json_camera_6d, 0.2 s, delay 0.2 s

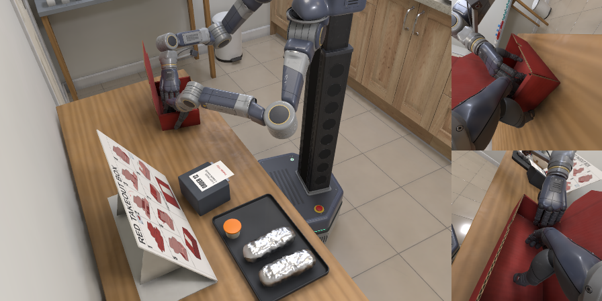R -194 -189 1558, 6 74 67, 5 67 -74, 73, tips 15 3 124, 21 91 125, 5 90 125, -13 92 122, -27 94 107. L -186 -101 1454, -34 73 59, 21 67 -71, 12, tips 15 -31 124, 21 -57 126, 4 -58 126, -13 -57 122, -27 -58 110. Base. Camera 916, -6 -74 -67
{"right": {"position": [-0.194, -0.189, 1.558], "rotation": [0.997, -0.076, -0.001, 0.050, 0.669, -0.741], "gripper": 0.073, "thumb": [0.015, 0.003, 0.124], "index": [0.021, 0.091, 0.125], "middle": [0.005, 0.090, 0.125], "ring": [-0.013, 0.092, 0.122], "little": [-0.027, 0.094, 0.107]}, "left": {"position": [-0.186, -0.101, 1.454], "rotation": [0.915, 0.116, 0.386, 0.214, 0.673, -0.708], "gripper": 0.012, "thumb": [0.015, -0.031, 0.124], "index": [0.021, -0.057, 0.126], "middle": [0.004, -0.058, 0.126], "ring": [-0.013, -0.057, 0.122], "little": [-0.027, -0.058, 0.110]}, "base": [0.000, 0.000, 0.000]}

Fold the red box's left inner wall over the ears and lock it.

{"right": {"position": [-0.194, -0.181, 1.567], "rotation": [0.997, -0.080, -0.006, 0.050, 0.674, -0.737], "gripper": 0.074, "thumb": [0.015, 0.002, 0.124], "index": [0.021, 0.092, 0.125], "middle": [0.005, 0.091, 0.126], "ring": [-0.013, 0.093, 0.122], "little": [-0.028, 0.094, 0.108]}, "left": {"position": [-0.185, -0.101, 1.450], "rotation": [0.916, 0.117, 0.384, 0.137, 0.809, -0.572], "gripper": 0.000, "thumb": [0.018, -0.055, 0.115], "index": [0.020, -0.043, 0.120], "middle": [0.005, -0.050, 0.122], "ring": [-0.012, -0.054, 0.120], "little": [-0.027, -0.053, 0.108]}, "base": [0.000, 0.000, 0.000]}
